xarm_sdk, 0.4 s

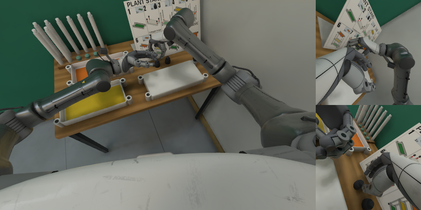R 704 -61 76, 0 0 -100, 59 81 -1, 27, tips 15 29 134, 25 72 135, 7 73 135, -11 43 71. L 568 -29 172, -26 -97 0, -93 25 26, 45, tips 14 -20 134, 25 -81 135, 6 -81 135, -11 -44 71. Base. Head -6 61. Camera 120 -6 589, 47 -5 -88, -10 -100 0
right.set_servo_cartesian([704.3, -61.1, 75.7, -179.7, -0.1, 144.1])
right.set_gripper_position(225)
right.move_thumb(15.0, 28.9, 133.8)
right.move_index(25.4, 72.2, 135.3)
right.move_middle(7.1, 72.8, 134.9)
right.move_ring(-10.6, 43.2, 71.3)
left.set_servo_cartesian([567.6, -28.8, 172.2, 90.4, -74.9, -15.4])
left.set_gripper_position(369)
left.move_thumb(13.6, -20.0, 133.9)
left.move_index(25.5, -81.3, 135.0)
left.move_middle(6.3, -81.2, 135.3)
left.move_ring(-10.9, -43.9, 70.8)
base.move(0.0, 0.0, 0.0)
head.move(-5.7, 61.3)

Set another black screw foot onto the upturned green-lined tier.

right.set_servo_cartesian([704.1, -61.5, 68.3, -179.7, -0.1, 144.1])
right.move_thumb(15.4, 29.4, 133.8)
right.move_ring(-10.6, 43.3, 70.5)
left.set_servo_cartesian([567.5, -29.4, 172.2, 90.1, -74.9, -15.2])
left.set_gripper_position(371)
left.move_thumb(13.5, -20.1, 134.2)
left.move_index(25.5, -80.7, 135.0)
left.move_middle(6.3, -80.6, 134.8)
left.move_ring(-10.9, -44.0, 70.7)
